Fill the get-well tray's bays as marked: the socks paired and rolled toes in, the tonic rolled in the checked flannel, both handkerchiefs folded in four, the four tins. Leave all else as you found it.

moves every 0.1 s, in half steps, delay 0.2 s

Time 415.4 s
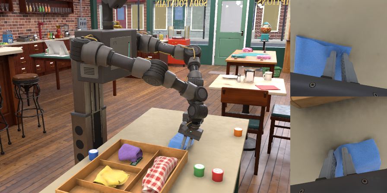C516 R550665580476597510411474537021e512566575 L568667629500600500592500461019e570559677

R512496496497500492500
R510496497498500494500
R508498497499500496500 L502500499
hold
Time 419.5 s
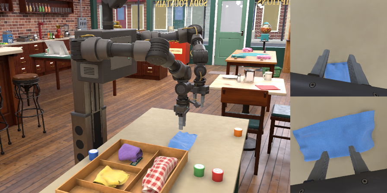C516 R550647607500600500461500408043e514541572 L580633660500600500574500432039e578530711

R500530507
R501536509
R503540508e500550507
R502540506
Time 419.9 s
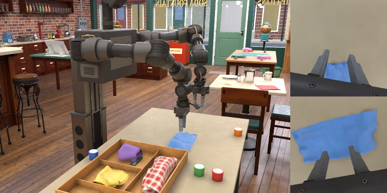C516 R550651608500600500461500408043e515545574 L580633660500600500574500432039e578530711

R501542504
R501540502
R500540503e492546503
R501538502
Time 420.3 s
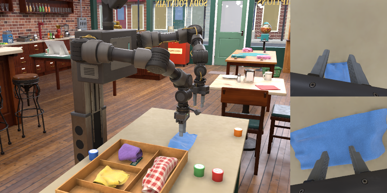C516 R550660609500600500461500408043e514554575 L580633660500600500574500432039e578530712

R500532500
R500522500
R500512500
hold
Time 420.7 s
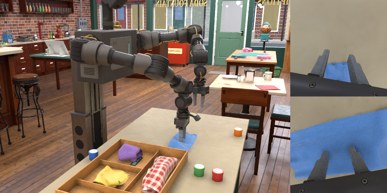C516 R550667610500600500461500408043e513561577 L580633660500600500574500432039e578530712

hold
hold
R499500498
hold
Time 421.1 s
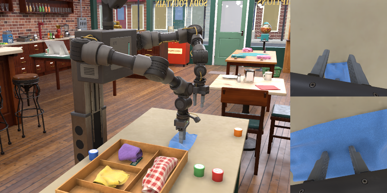C516 R550668610500600500461500408043e513562577 L580633660500600500574500432039e578530712

hold
R499502498
hold
R499504498
hold
R499506498
hold
R499504498
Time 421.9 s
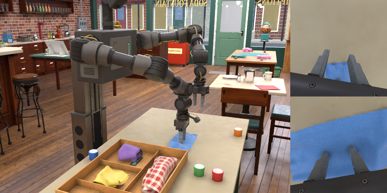C516 R550668609500600500461500408043e513562577 L580633661500600500574500432039e578530712

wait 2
R499504498500500500490
R499504498500500500490
R499504498500500500490
hold
R500504500502500499490
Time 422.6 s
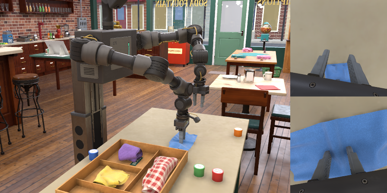C516 R550668609500600500461500408033e513562577 L580633660500600500574500432039e578530712

R500504500502500499490
R500504500500500500503
hold
R498504501500500500490
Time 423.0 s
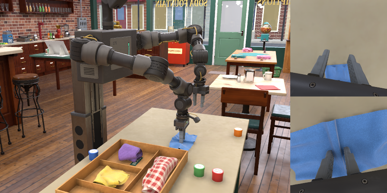C516 R550668609501600500461501408023e513562576 L580633660500600500574500432039e578530711

hold
hold
hold
R500504500501500502492
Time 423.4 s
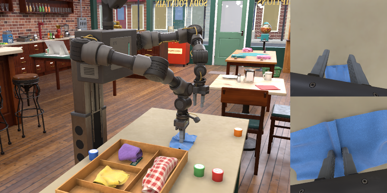C516 R550668609501600500461500408016e513562576 L580633660500600500574500432039e578530712

hold
R501504502500500500495
R501504502500500500495
R498504501500498500495
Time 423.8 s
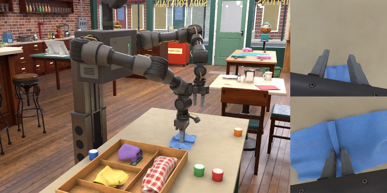C516 R550668609500600500461500408009e513562576 L580633660500600500574500432039e578530712

R498504501502498499495
R500504500502500499495
hold
hold
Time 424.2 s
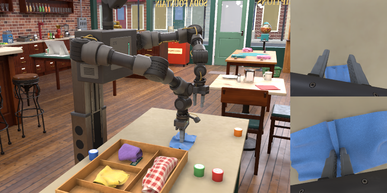C516 R550668609501600500461501408009e513562576 L580633660500600500574500432039e578530712

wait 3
R500498503
R500492503
R500484500498500501500
R500478500
R500476500
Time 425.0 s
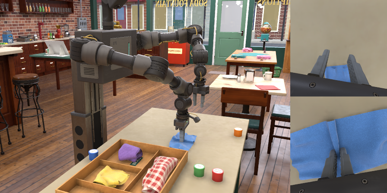C516 R550667609501600501461501408009e513561576 L580633660500600500574500432039e578530712

R500478500
R500484500
R500488500
hold
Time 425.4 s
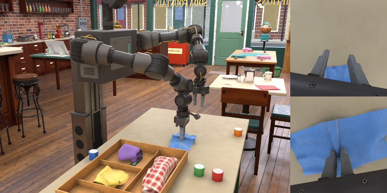C516 R550663609500600500461500408009e514558575 L580633660500600500574500432039e578530712

R499496498
hold
hold
hold
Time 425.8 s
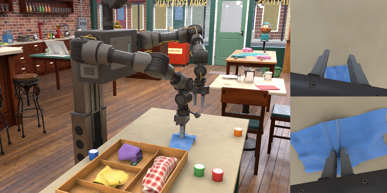C516 R550661609500600500461500408009e514557574 L580633660500600500574500432039e578530712

R500488500
R498474501
R500458500
R500450500
R500444500
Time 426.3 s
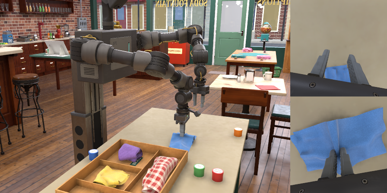C516 R550659609500600500461500408009e514555574 L580633660500600500574500432039e578530712

R498444501
R499444498
R498444497500502500500
R495446493500506500500
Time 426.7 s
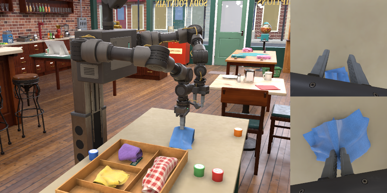C516 R550646609500600500461500408009e514545570 L580633660500600500574500432039e578530712

R490448490500510503500
R486450483500514503500
R482452478500516500500e488462469
R479454474500520500500
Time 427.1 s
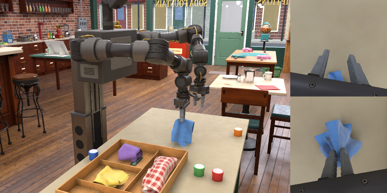C516 R549635608500600500456500410009e513538566 L580633660500600500574500432039e578530712

R475458471500522500500
R469466468501524502500
R468472466500526500500
R466478463500526500500e477476457
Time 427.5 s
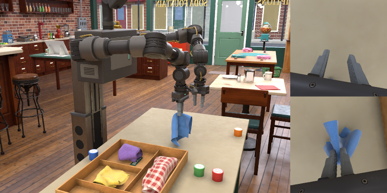C516 R544626602500600500444500417009e509532558 L580633660500600500574500432039e578530712

R466482463500526500500e476466463
R471486469501522502500e480474472
R479492478500516503500
R489496488
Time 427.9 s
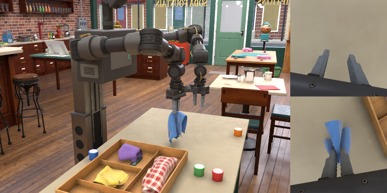C516 R538622596501600500431500428009e505528551 L580633660500600500574500432039e578530711

R495500496500502500500
hold
hold
hold
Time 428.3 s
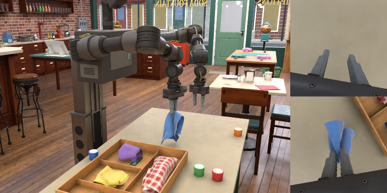C516 R535621593500600500426500433009e503526548 L580633660500600500574500432039e578530712

hold
hold
hold
hold
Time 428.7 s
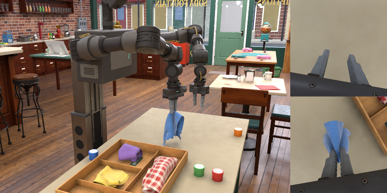C516 R535621593500600500426500433009e503526548 L580633660500600500574500432039e578530712

R500500500
hold
hold
hold
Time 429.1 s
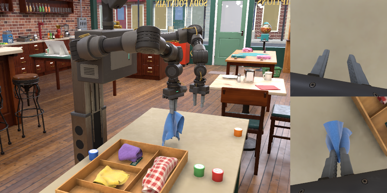C516 R535621593500600500426500433009e503526548 L580633660500600500574500432039e578530712

hold
hold
hold
hold
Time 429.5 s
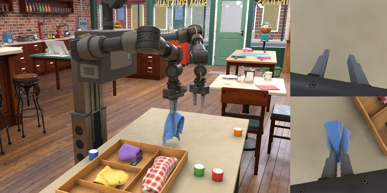C516 R535621593500600500426500433009e503526548 L580633660500600500574500432039e578530711

hold
hold
hold
hold
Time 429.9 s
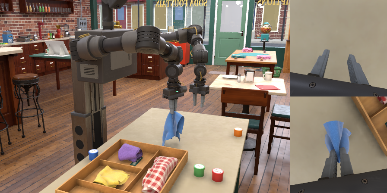C516 R535621593500600500426500433009e503526548 L580633660500600500574500432039e578530711

hold
hold
hold
hold
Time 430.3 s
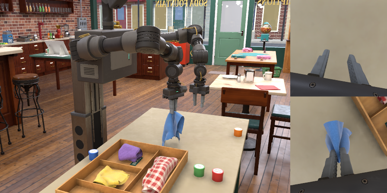C516 R535621593500600500426500433009e503526548 L580633660500600500574500432039e578530711

hold
hold
hold
hold
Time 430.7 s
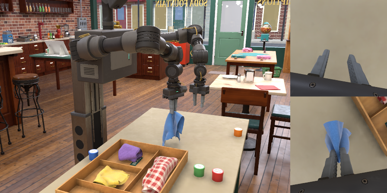C516 R535621593500600500426500433009e503526548 L580633660500600500574500432039e578530712

R505504507500496500500
R512508513500492500500
R518514522500488500500
R523516525500486500500
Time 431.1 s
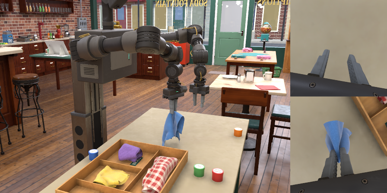C516 R536621593500600500427500432009e503526549 L580633660500600500574500432039e578530711

R523520528500482500500
R521522526500482500500
R520524525499482498500
R521526522499482498500
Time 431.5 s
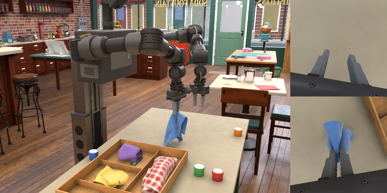C516 R540625598499600500434500425009e507529555 L580633660500600500574500432039e578530711

R521528522500480500500
R519530523502480499500
R516530523502480499500
R517530520500480500500
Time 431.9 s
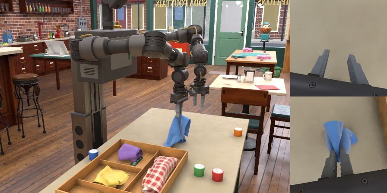C516 R544630603499600499445499417009e510533561 L580633660500600500574500432039e578530711

R514532517500480500500
R513536515499484498500
R510538510499490498500
R508538504
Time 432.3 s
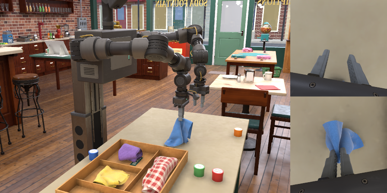C516 R548637607499600500457499410009e513537567 L580633660500600500574500432039e578530711

R504540499
R502540499502500499500
R503532500
R502522499
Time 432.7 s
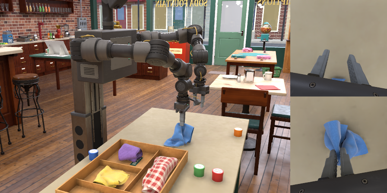C516 R550645608500600499461499408009e514543571 L580633660500600500574500432039e578530711

hold
R500504500
hold
hold
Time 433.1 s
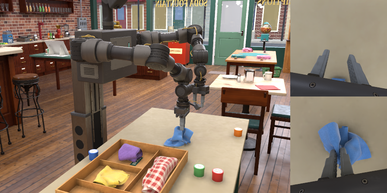C516 R550650608500600500461500408009e514547571 L580633660500600500574500432039e578530711

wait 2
R508496497
R518492494500500497500
R529490489500500493500
R538490485499500491500e502486506
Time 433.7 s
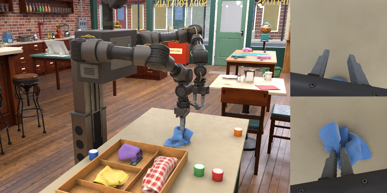C516 R551650608500600500461500408009e514547572 L580633660500600500574500432039e578530712

R543490484499500491500
R544492486500500490500
R541498485500500490500
R540502484500500490500
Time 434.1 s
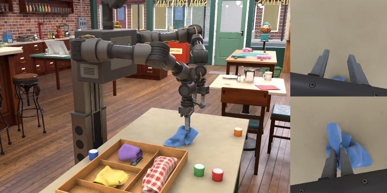C516 R558648605505600499461501408009e515545573 L580633660500600500574500432039e578530711

R543504484500500490500
R543506484500500490500
R541508485500500490500
R540508484500500490500
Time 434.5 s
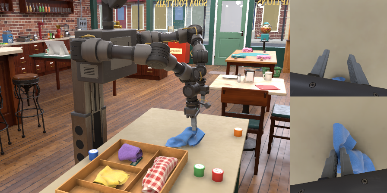C516 R567648602512599500461504408009e515546574 L580633660500600500574500432039e578530711

R540510484500500490500
R541512485500500490500e497528507
R540514486499500491500e497532512
R538518485499500491500
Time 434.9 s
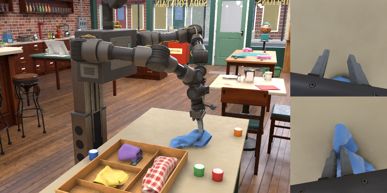C516 R576650598519598500462507408009e515551576 L580633660500600500574500432039e578530711

R536520484499500491500
R534520486501500492500
R528516487500500493500
R519512492e496526515
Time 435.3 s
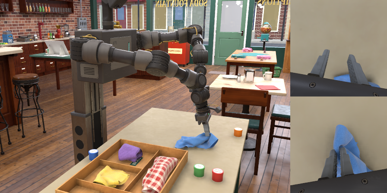C516 R583653595524597499462509408009e515556579 L580633660500600500574500432039e578530711

R509506496
hold
R500500500500500497500
hold
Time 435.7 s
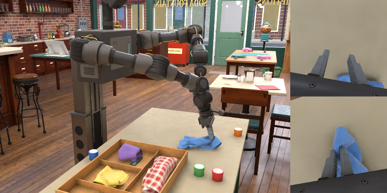C516 R587656594527596499462510408009e514561582 L580633660500600500574500432039e578530711

hold
R500498500
R500498500500500500521
hold
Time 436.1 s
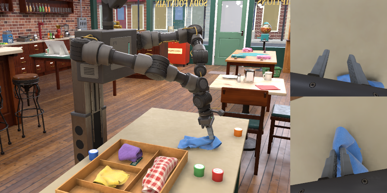C516 R587656594528596499463510408009e514561581 L580633660500600500574500432039e578530711

hold
hold
hold
hold
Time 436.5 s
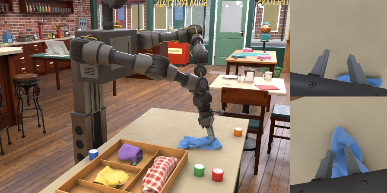C516 R587656594528596499463510408030e514561581 L580633660500600500574500432039e578530711

R500498500500500500510
R500496500
R498488501500500503500
R496478501
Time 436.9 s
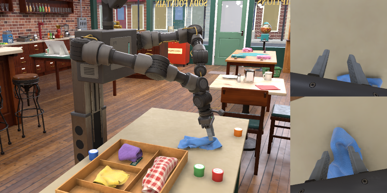C516 R587656594528596499463510408040e514560581 L580633660500600500574500432039e578530711

R491464501501498504500
R480454500500496507500
R466458497498496511497
R449478494498494514500
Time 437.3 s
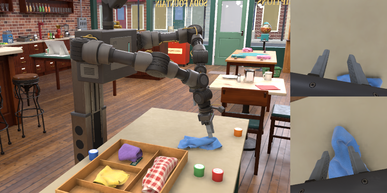C516 R585649594525597500463509407040e515555578 L580633660500600500574500432039e578530711

R438496493499494516500
R436502489500494514495
R436504489499494513494
R433504489499494513500
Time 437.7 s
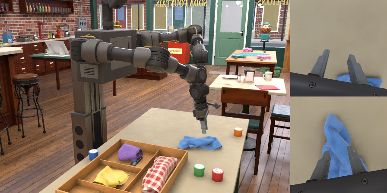C516 R574647593516599500466505406034e513550570 L580633660500600500574500432039e578530712

R434506493501494512500
R436512497501496512500
R441520500500496510500
R445530502500496510500
